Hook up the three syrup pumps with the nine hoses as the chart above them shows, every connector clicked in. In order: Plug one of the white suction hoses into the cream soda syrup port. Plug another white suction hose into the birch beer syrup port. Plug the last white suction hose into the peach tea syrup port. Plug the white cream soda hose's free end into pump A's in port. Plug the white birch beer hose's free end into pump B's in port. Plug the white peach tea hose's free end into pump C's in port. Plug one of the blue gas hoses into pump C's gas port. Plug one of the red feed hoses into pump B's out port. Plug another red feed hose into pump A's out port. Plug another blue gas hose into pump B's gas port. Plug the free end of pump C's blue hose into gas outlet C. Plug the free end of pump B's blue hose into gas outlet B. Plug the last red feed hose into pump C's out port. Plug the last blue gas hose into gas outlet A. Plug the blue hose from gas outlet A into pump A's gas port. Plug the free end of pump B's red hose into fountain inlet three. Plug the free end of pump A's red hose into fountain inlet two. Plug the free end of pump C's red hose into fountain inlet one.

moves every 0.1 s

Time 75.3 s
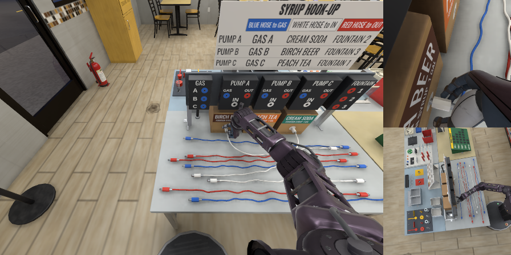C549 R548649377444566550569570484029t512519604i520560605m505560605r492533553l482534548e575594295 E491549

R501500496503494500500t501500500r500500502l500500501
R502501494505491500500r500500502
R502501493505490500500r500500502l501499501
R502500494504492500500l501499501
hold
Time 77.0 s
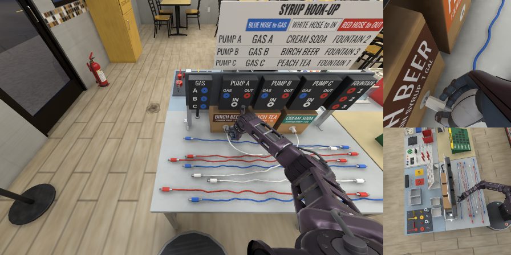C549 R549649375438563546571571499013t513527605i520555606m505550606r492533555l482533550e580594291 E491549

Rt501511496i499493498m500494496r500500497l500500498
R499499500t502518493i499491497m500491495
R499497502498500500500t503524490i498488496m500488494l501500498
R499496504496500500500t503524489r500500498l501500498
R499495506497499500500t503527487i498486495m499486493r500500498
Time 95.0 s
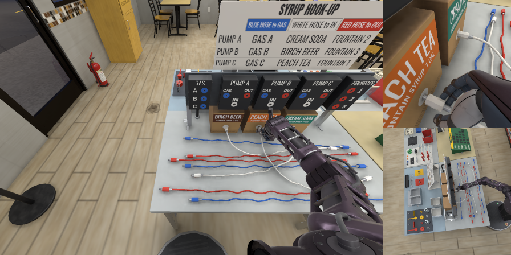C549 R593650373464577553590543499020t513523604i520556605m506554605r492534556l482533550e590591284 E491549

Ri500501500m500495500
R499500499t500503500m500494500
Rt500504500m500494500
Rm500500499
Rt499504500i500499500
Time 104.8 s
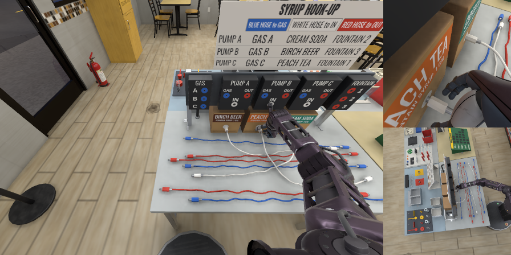C549 R594649375460582541590543502046t512511604i520568605m505570605r492534552l482533548e586589290 E491549

Rr500500502
R500498498r500500502
R504488494e512493493
R509478488e522488487
R511468481
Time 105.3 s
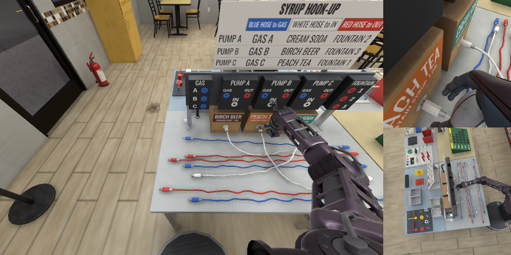C549 R597643372460582541590543502043t513511604i520567605m506568605r492534555l482533550e591587287 E491549

R508466475
R504473473
R501486474
R499494483
hold
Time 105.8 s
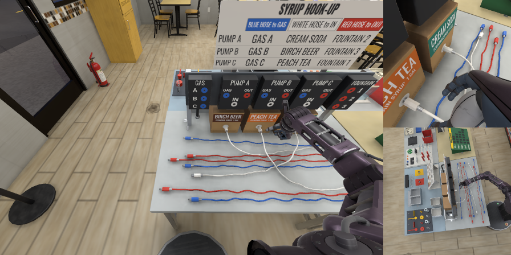C549 R598634362460582541590543502043t513511604i520567605m506568605r492534555l482533550e602580276 E491549

R499499499
hold
hold
R501503508501502500500t500505500i500495500m500495500
R502506516502503499500
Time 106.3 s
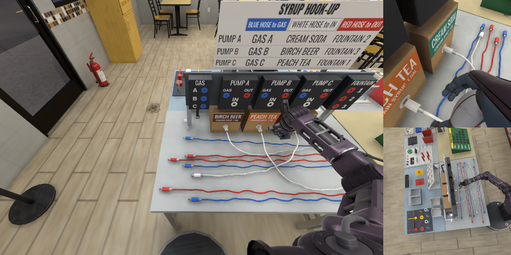C549 R599635363460582542590543501041t513512604i520566605m506566605r492534555l482533550e602581277 E491549

R500512516502503499500i500495500m500495500
R497515511t500499500i500499500m499500500
R497511505501501500500t500509499i499495499m500496499
Rt500503500i500499500m500498500
Rt500509499i500495499m500495499
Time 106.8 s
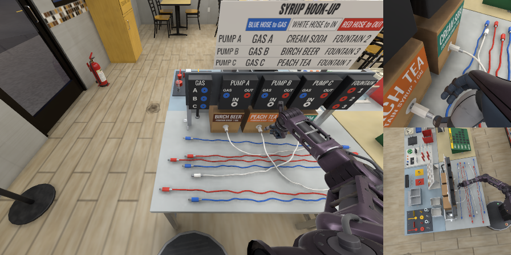C549 R599640368462581544590543499027t513520604i520560605m505560605r492534555l482533550e597585281 E491549

Rt500498501i500501501m500500501
hold
R497503502
R494509506501501499500i500501500m500501500
R491515510502501500500
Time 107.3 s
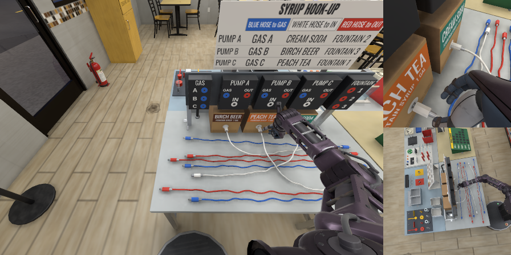C549 R598642369462581545591542499029t513518605i520560606m505560605r492534555l482533550e595586282 E491549

R490517512503501500500
R491516511503501500500
R493512509
R495508505
R497503502
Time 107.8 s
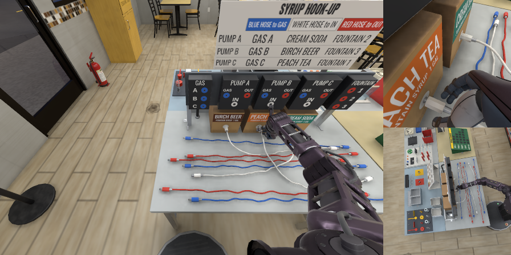C549 R594649374463580548590543499030t513518605i520561606m505561605r492534555l482533550e589590286 E491549

hold
hold
Rt500506500i500493500m500495500
hold
Rt500506500i500493500m500495500
Rt500505500i500493500m500495500
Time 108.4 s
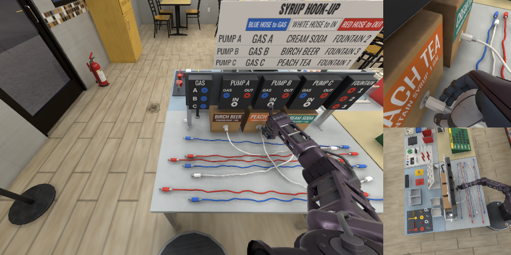C549 R594649374463580548591542499019t513524605i520554606m505556605r492534555l482533550e588590286 E491549

Rt500505500m500495500
Rt500505500i500499499m500495500
Rt500500499m500495500
Rt500500499m500495500
Rt500506498i500495499m500499499
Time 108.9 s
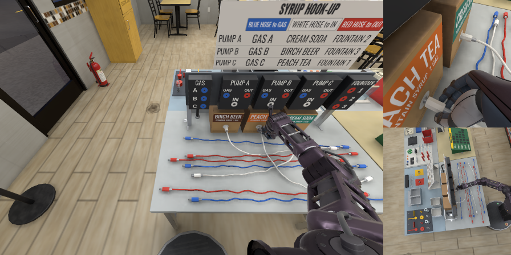C549 R594649374463580548591542499014t513525605i520553606m505549606r492534555l482533550e588590286 E491549

Rt501514497i499493499m500497498r500500499l500500499
Rt501517495i499492498m500496497r500500497l500500498
Rm500494497l501500498
Ri498491497r500500498l501500498
R499499500501500500500m499494497r500500498l501500498
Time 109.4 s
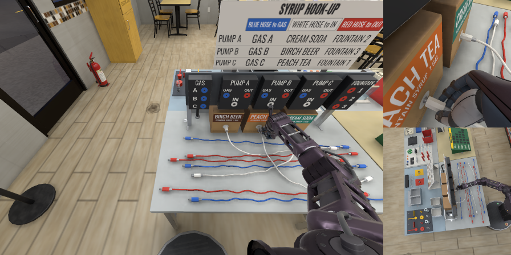C549 R594649374463580548591543499010t513528605i520553606m506550605r492534552l483533547e588590286 E491549

Rr500500498
Rt502515495i499490497r500500498l500500498
Rm500493497r500500498l500500498
Rr500500498
Rt502517495l500501498
Rt502518493i498489496m499492496r499501499
R499499500499500500500t504528488i497484494m499488494
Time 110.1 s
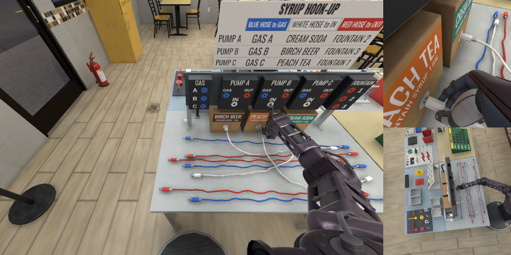C549 R594649374463579549590543499010t513528605i521552606m505549605r492534548l482534544e589590286 E491549

R499498499496500500500t505536481i496479491m499483491l500501500
R498498500495500500500t506536480r500501499
R498498503i496478490m499483490l500501499
R498498505r500501499
R498496507499500499500m499482490r500501499
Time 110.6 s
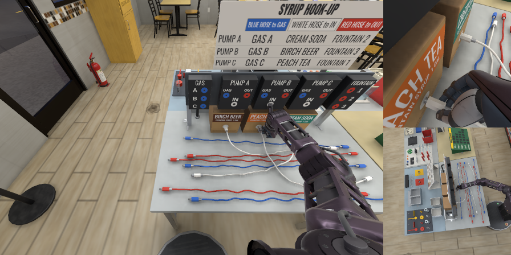C549 R594648375463582544590543497009t512529604i519553606m506550605r492535547l482535543e587589290 E491549

R497496510498499499500
R497497511497499500500
R497497512
R496498513t507535479i498479491m500483490
R495498513502500500500
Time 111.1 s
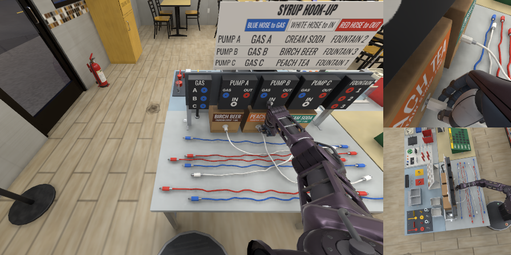C548 R595648377464584540591542495007t509530604i525550605m505551605r492536547l482535543e583588295 E491549

R495499513505501500500
R494499513507502500500i490485493m499481490
R493500513508501500500
R493500513507501501500
R493501513t510533481i496481492
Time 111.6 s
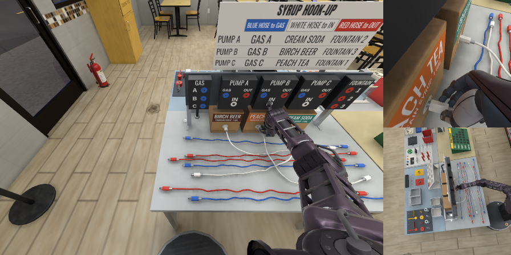C548 R595648378466581547591542493007t506532603i520551605m502552605r492536547l482535543e584589294 E491549

R493501510502499501500
R494500505499496500500
R496501503
R496501501500497501500
R496501501501498501500
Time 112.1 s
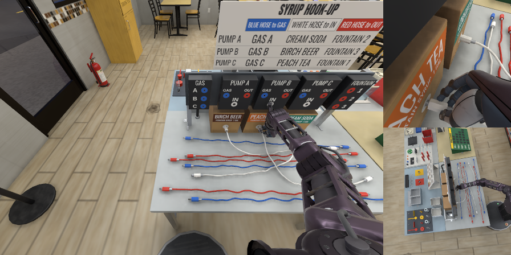C549 R595648376465582545591542495007t508531603i524550605m503552606r492536547l482535543e585589291 E491549

hold
hold
R494501501501504500500
R493501499501508500500
R493500501
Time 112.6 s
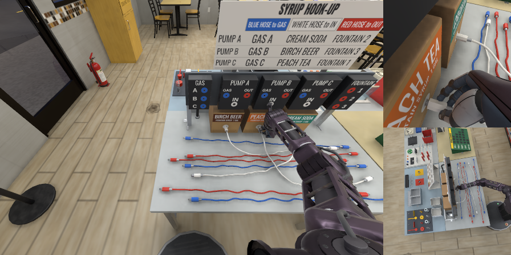C549 R594648375467582548590542490007t509531603i524550605m504552606r492536547l482535543e585590290 E491549

R494499505500502501500
R495498507499500501500
R494497509498499500500
R494497511498498500500
R494498513498498500500
